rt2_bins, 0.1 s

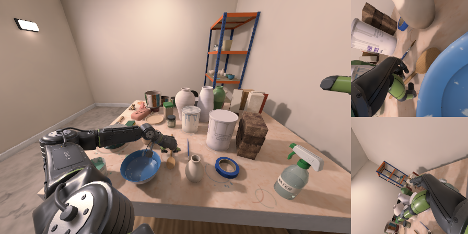R 342 29 490, 40 92 3, 92 -40 -6, 96, tips 15 -12 123, 21 106 124, 4 106 125, -13 107 122, -28 104 102. L 395 477 11, 22 27 -94, -76 65 0, 17, tips 16 -24 107, 17 -70 107, 6 -43 75, -10 -40 66, -22 -39 60. Camera 80 71 521, 58 66 -47, 75 -66 0

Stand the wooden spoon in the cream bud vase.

0 128 128 128 128 128 128 0 128 128 128 128 128 128 128 128 128 128 128 128 128 128 128 128 128 126 128 128 128 209 128 128 128 128 128 128 128 128 128 128 128 128 128 128 128
